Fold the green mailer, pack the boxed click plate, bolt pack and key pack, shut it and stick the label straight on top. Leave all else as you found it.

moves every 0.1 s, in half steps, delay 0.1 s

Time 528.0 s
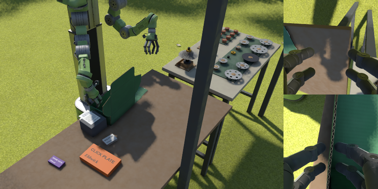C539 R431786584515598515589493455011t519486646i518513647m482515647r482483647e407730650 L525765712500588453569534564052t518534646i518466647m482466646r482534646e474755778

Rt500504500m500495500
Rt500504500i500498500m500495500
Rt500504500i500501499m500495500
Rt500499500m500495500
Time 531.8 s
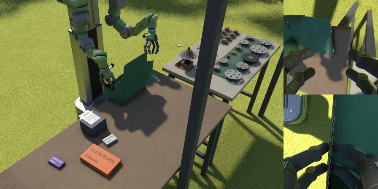C539 R450786633516598513584494446001t519491646i518508646m482504645r482487645e406740692 L525765712500588453569534564052t518534646i518466647m482466646r482534646e475755778

R499498502500500500500t500494500i500507500m500507500r500494500
Rt500491500i500510500m500513501r500491501
Rm500512501
Rm500509501r500497501
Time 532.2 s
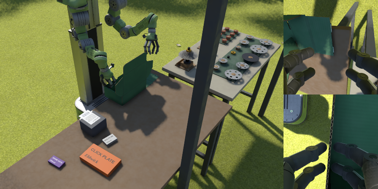C539 R450786633516598514584494446016t519483646i518515646m482513645r482480646e406740692 L525765712500588453569534564052t518534646i518466647m482466646r482534646e475755778

Rt500497500i500504500m500505501r500499501
Rt500493500i500508500m500509500r500494500
Rt500489500i500511500m500512500r500490500
Rm500510500r500492500
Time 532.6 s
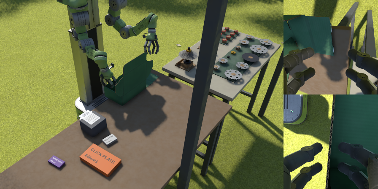C539 R450786633516598514584494446030t519477646i518523646m482522646r482475646e406740692 L525765712500588453569534564052t518534646i518466647m482466646r482534646e475755778

Ri500506500r500496500
hold
hold
hold
